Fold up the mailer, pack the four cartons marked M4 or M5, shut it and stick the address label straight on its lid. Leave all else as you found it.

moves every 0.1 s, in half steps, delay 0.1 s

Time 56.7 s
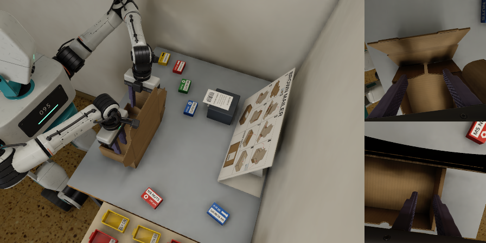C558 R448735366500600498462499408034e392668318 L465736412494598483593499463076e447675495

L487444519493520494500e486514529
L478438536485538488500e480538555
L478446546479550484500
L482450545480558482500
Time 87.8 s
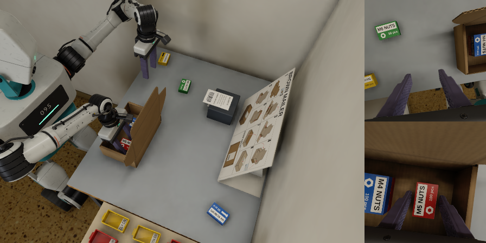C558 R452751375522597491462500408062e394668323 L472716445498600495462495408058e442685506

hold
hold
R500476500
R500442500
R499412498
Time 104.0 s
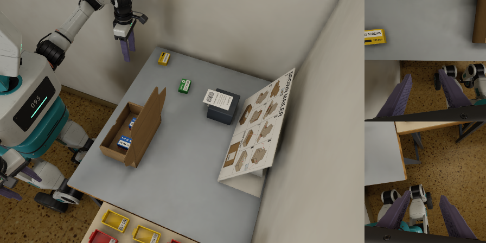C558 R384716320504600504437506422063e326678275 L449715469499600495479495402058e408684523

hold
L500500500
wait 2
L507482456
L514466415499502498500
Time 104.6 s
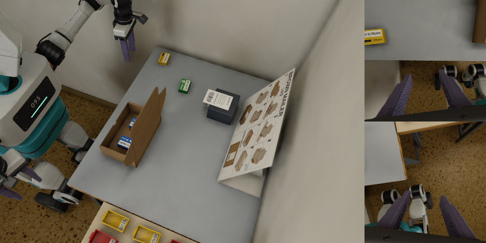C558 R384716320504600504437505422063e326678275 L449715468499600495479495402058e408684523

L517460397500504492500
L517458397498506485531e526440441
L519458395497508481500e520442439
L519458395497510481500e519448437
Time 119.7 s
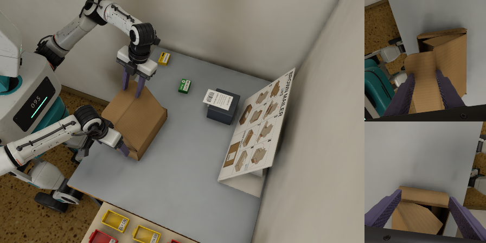C558 R444730364507599515412499547102e377659310 L458704409475597493587519454045e428660469

R511536513
R502524501
hold
R498514499
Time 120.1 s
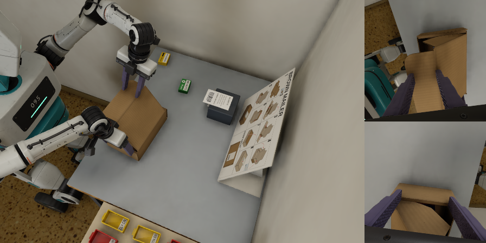C558 R446735367509598516412500547101e381661312 L458704409476597493587519454046e428660469

hold
L502502501500500500516
L502506501496500491500
L502512501488498474500
L504516501480498464500
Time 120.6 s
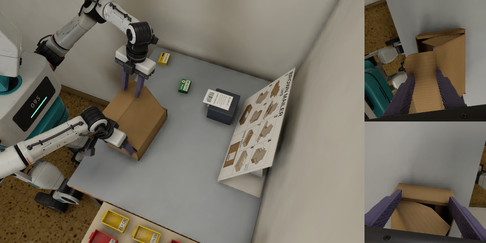C558 R446735367509598516412500547101e381661312 L458705409485598489588508454055e426658475

L502514501479500463500
L498518499483502471500
L493526502490502481500
L493532502493500488500
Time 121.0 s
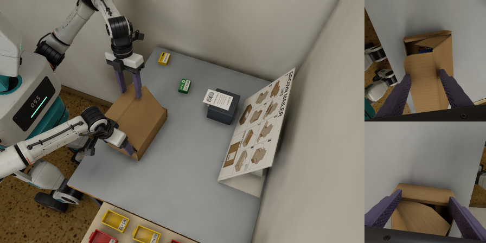C558 R446735367509598516412500547101e381661312 L457709409508597477587482454062e421660491

L496536501492500490490
L502536499494500490500
L509534496496500491483
L512534495496500493500e499506512
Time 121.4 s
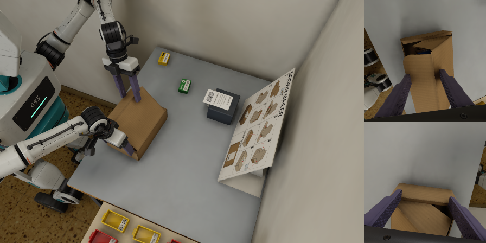C558 R446735367509598516412500547101e381661312 L456715409515595473585474455062e420662496

L511534497495500495500
L509534498494500490500
L506532500494500484497
L504526501492498483500
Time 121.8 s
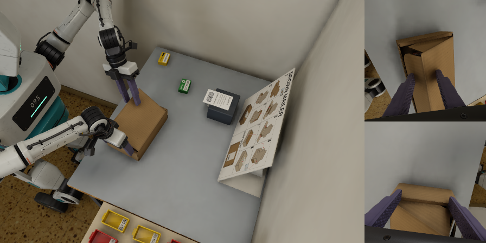C558 R446735367509598516412500547101e381661312 L457721409522592469583465456045e419664500

L501526502495500488500
L499530502497500495500
L497532503498500499525
L499526502
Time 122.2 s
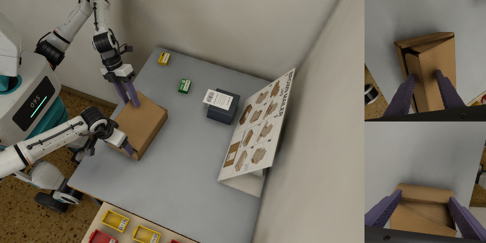C558 R446735367509598516412500547101e381661312 L456727410529589465580457458045e417668506

L502516501
hold
hold
hold
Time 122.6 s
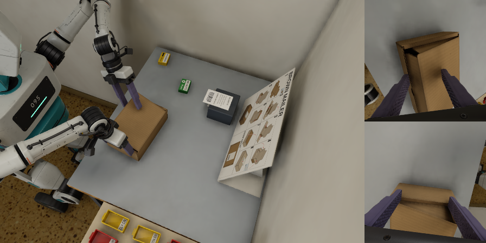C558 R446735367509598516412500547101e381661312 L456729410529589465580457458070e418669506

hold
L497502503504500507500
L490504508510500517500
R497490495 L483506510514500524500
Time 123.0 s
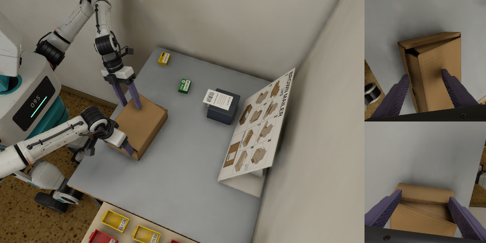C558 R446735367509598516412500547101e381661312 L455729410525591467582462457070e418669505

R493452488498498501460 L481508510514500526500
R485422479501498498460 L483512510514500526500e515488467
R475420471502498499460 L486518507515500529500
R466436462502500499460e455480474 L493522504515500529500
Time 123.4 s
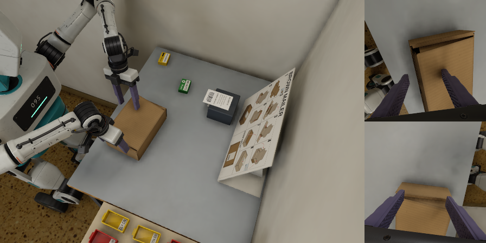C558 R444723364509598516411500546079e378659311 L452730412507597476587482454070e421666500

R463456461502500499460e450484468 L495520503512500524500
R460470465502500501465 L498518501509500515500
R466478471502500501500 L498520501504500507500
R480486482 L498518501
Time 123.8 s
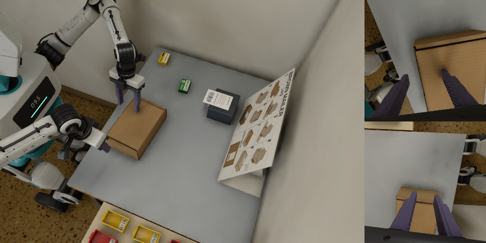C558 R436714356510598518412500547028e368656304 L451734412493598484588499453070e426667492

R491496494 L498514501
L499512502
hold
hold
hold
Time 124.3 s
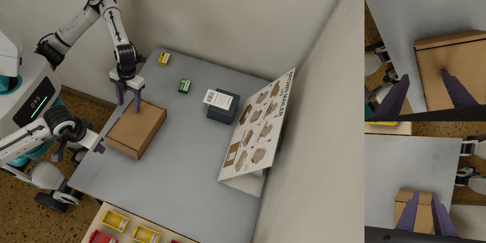C558 R434713355510598518411500546027e365656301 L451735412493598484588498453070e426667492

hold
R502500499
R504500499
hold
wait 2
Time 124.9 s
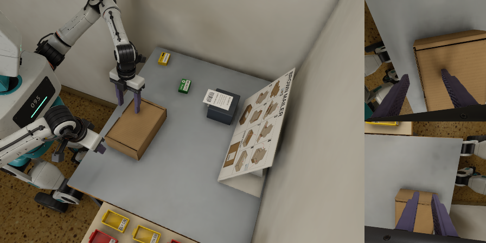C558 R434713354510598518411500547027e365656301 L451735412493598484588498453070e426667492

hold
L498508501
L498488501
L499464502
L504436507
L511428505498500499460e487478495
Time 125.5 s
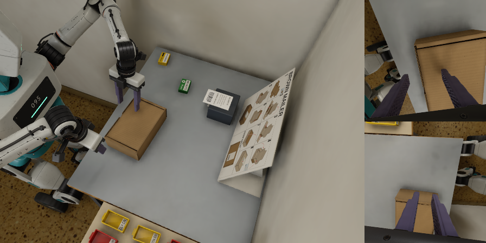C558 R434713354509598518411500547027e365656301 L451730413492598484588500453070e426666492

L532454473484506500500e503494488
L555486434469510498500
L574500414460512494500
L587496411456510486500
